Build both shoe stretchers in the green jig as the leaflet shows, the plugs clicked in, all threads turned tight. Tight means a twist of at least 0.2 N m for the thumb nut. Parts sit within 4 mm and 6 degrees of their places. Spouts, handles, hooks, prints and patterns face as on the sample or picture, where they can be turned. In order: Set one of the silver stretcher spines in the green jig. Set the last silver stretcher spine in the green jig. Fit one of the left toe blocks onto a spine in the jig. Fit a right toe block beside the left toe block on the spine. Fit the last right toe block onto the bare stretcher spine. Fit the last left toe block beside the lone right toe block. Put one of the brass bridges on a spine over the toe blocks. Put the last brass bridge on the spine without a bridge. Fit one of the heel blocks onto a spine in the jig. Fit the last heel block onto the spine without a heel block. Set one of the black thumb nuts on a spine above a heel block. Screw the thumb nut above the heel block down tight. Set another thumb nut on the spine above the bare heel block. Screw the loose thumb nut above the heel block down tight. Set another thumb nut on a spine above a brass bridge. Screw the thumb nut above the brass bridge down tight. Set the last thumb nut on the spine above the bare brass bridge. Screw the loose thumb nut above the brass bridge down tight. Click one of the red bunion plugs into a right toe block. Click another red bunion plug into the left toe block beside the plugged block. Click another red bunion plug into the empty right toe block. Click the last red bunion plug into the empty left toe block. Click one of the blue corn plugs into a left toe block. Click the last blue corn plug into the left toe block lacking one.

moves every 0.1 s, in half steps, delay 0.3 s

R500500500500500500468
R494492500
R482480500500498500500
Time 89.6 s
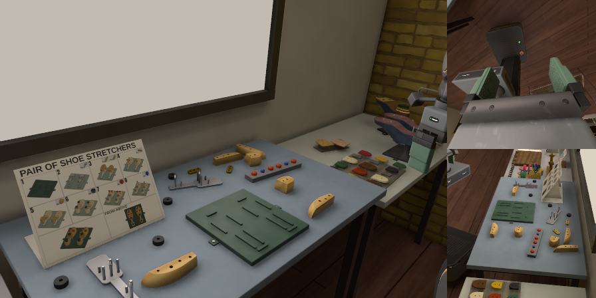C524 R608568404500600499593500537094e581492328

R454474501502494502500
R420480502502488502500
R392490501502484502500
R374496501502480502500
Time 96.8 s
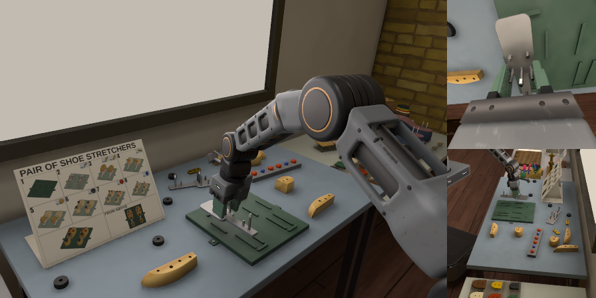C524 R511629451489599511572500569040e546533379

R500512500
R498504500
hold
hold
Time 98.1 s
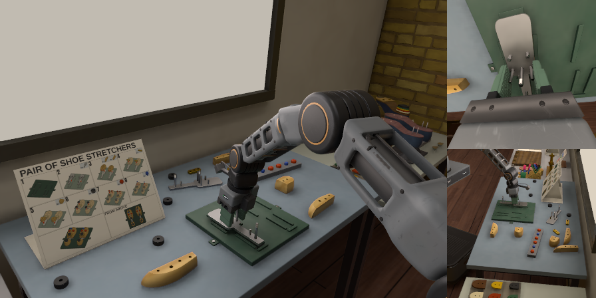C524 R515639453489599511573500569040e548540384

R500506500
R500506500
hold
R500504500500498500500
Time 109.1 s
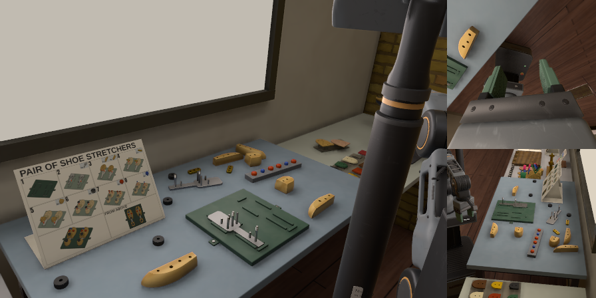C524 R634604497500600499598500517061e613554411

B560500501
B554500501
B546500501
B538500501
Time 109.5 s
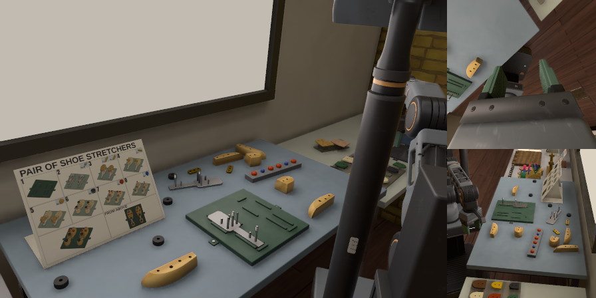C524 R642605525500600499598500518061e621554439

B528500501
B519500501
B509500500
B503500503
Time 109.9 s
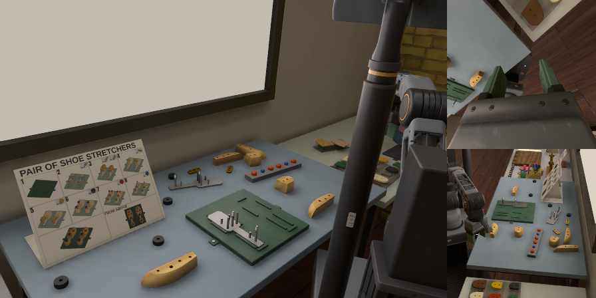C524 R647605542500600499598500518061e627554458

B500500511
B499500522
R498500500 B499500532
B500500541
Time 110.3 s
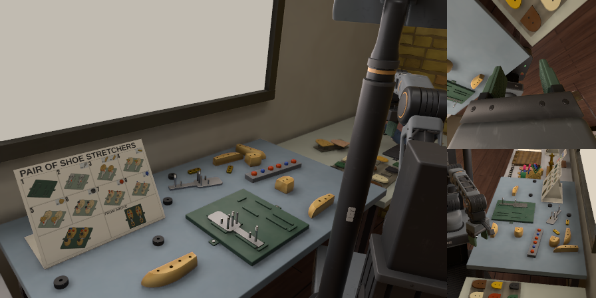C524 R647605546500600499598500519061e628554463

R498500502 B500500550
B500500559
B500500565
B500500571
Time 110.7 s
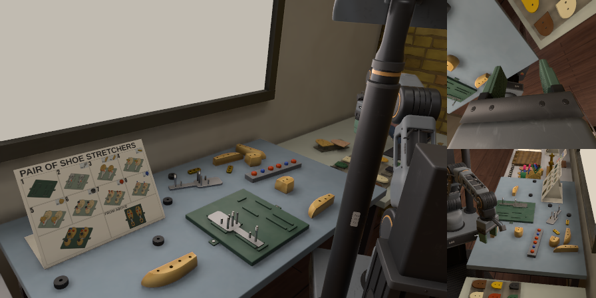C524 R633605548500600499596500528061e623554464

R498500500 B500500576
B500500581
B500500584
B500500586
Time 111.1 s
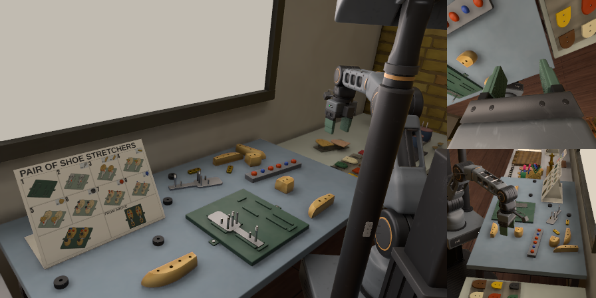C524 R605605549500600499589500546061e612554465

B500500586
B500500586
B500500584
B500500580
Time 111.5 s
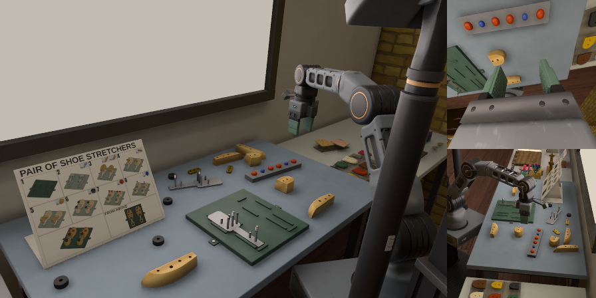C524 R570605543501600499576500566061e598554463

B500500576
B500500572
B500500564
R502500500 B500500557
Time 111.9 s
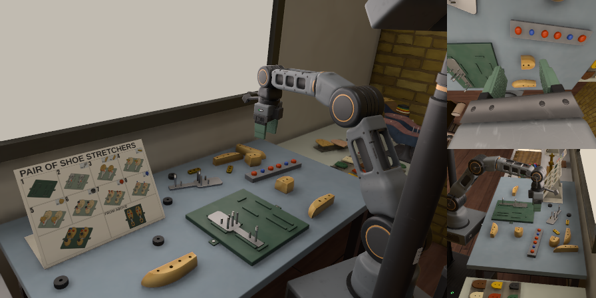C524 R539605529501600500558500581061e584554457

B500500548
B500500540
R502500502 B500500530
B500500521
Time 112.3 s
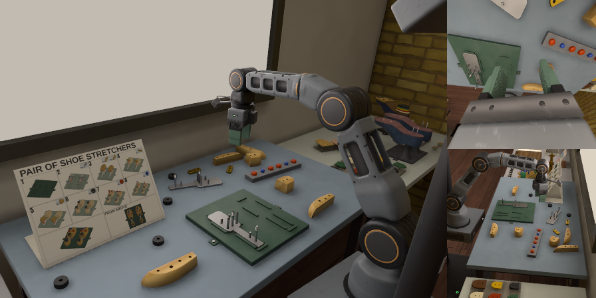C524 R518605514501600500542500591061e575554451

B500500510
R502500502
hold
hold
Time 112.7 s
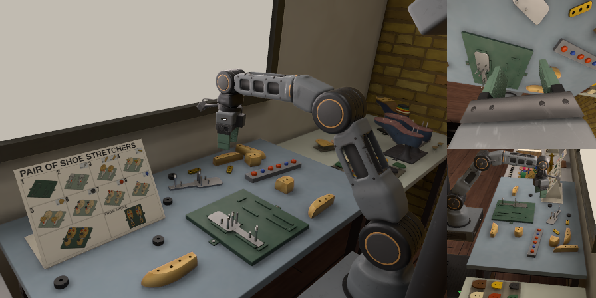C524 R510605506501600500535500594061e571554447

hold
R498488502500506500500
R496478504500516500500
R490476508500534500500
R482484510500554500500
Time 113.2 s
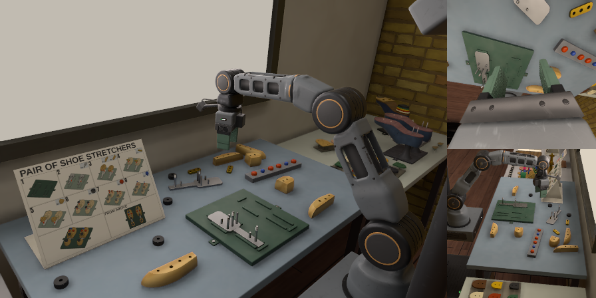C524 R510605506501600500535500594061e571554447

R476492513500570500500
R474498515500580500500
R474500517500584500500
R472500517500586500500
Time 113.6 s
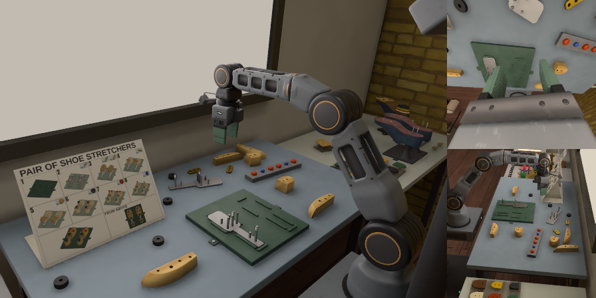C524 R508600507501600500556500583061e569556449

R472500517500586500500
R472502517500586500500
R472502517500584500500
R474502517500586500500
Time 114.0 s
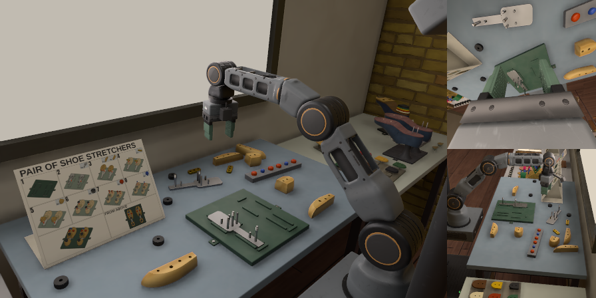C524 R502600511501600500592499538061e563562453

R478510513500586500500
R482522510500586500500
R480544511500586500500
R474568515500584500500
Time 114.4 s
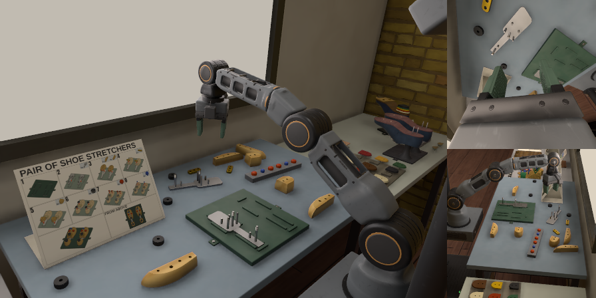C524 R496600514501600500597499478061e556573459

R471584519500576500500
R474586517500564500500
R482582514500544500500
R488572510500526500500
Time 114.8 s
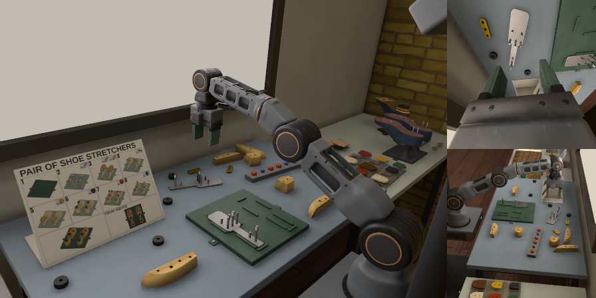C524 R492609517501600500567499426061e552581462

R496548506
R498526504
R500508500502500502500
hold
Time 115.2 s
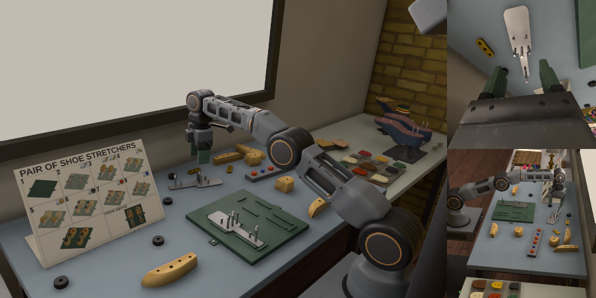C524 R488626519501600499538499408061e550586463

hold
R498500500
hold
hold
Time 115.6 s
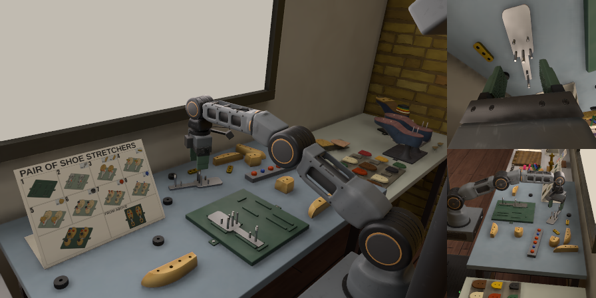C524 R488630520501600500537500407061e550585463

hold
R504506496500498500500
R506514494
R506530494500498498500
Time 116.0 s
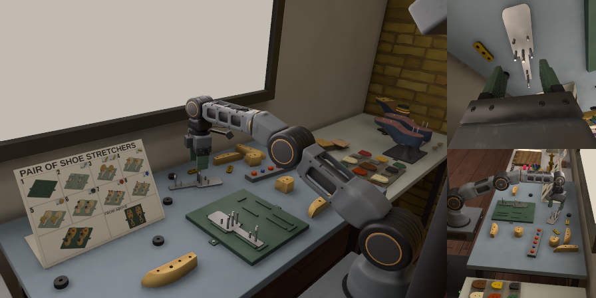C524 R487630520501600500537500407061e550585463

R502548498500500498490
R500558500500500500500
R500554500
R500538500
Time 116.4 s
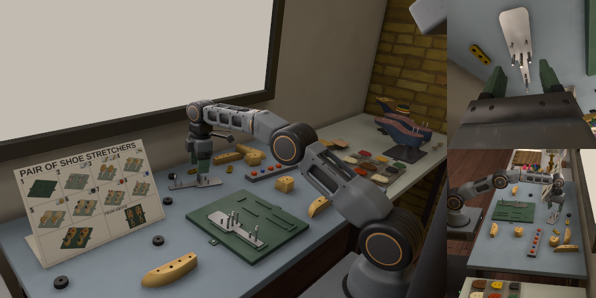C524 R488634519501600500538499408061e551582462

R500522500
R500508500
hold
hold
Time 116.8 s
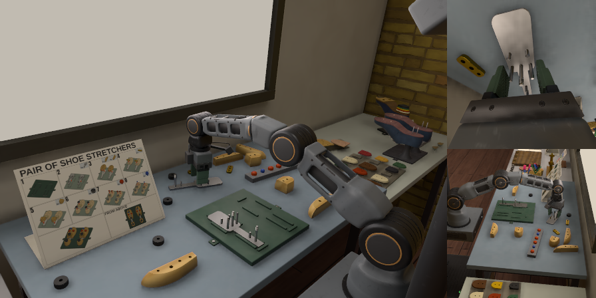C524 R488644519501600500538500408051e551583462

R500500500500500500478
hold
hold
hold
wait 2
